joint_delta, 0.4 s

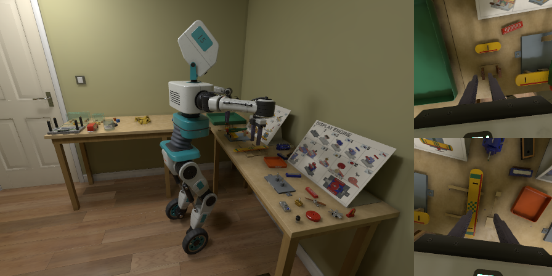R joints 96 68 -101 122 -91 84 -114, 378 -293 86, 0 0 -100, -22 -98 0, 64. L joints 93 41 -97 91 -88 84 -147, 505 211 86, 0 0 -100, -30 -96 0, 30. Torso joints 340. Base. Camera -490 -1144 563, 47 81 -36, 87 -50 2

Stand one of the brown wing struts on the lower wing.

R500500500500500500501500 L468496489491477469499500
